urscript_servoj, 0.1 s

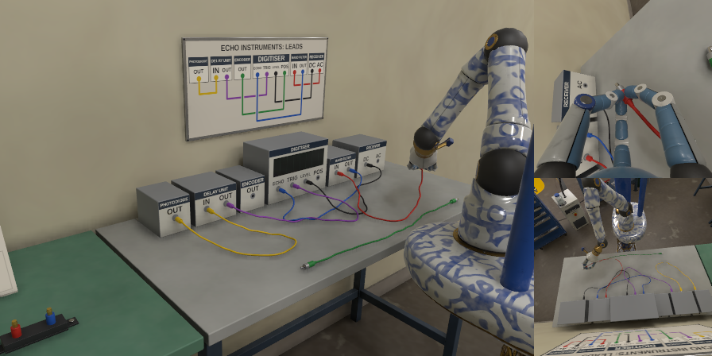R joints 62 34 34 128 46 -47 139, 469 -363 975, 42 -70 -58, -36 45 -81, 5, tips 0 -7 145, 13 3 146, -11 3 146. Torso joints 568. Base. Camera -330 1025 1435, 72 -61 -33, -64 -77 2
servoj([1.0779, 0.5975, 0.6011, 2.2296, 0.8078, -0.8198, 2.4316])
rq_move(246)
set_thumb([0.000, -0.007, 0.145])
set_index([0.013, 0.003, 0.146])
set_middle([-0.011, 0.003, 0.146])
set_torso([0.568])
set_base([0.000, 0.000, 0.0000])

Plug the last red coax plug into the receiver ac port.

servoj([1.1073, 0.6402, 0.5798, 2.1357, 0.6505, -0.6988, 2.3502])
rq_move(255)
set_thumb([0.000, 0.003, 0.139])
set_index([-0.007, -0.003, 0.134])
set_middle([0.010, -0.004, 0.133])
set_base([0.000, 0.000, 0.0005])
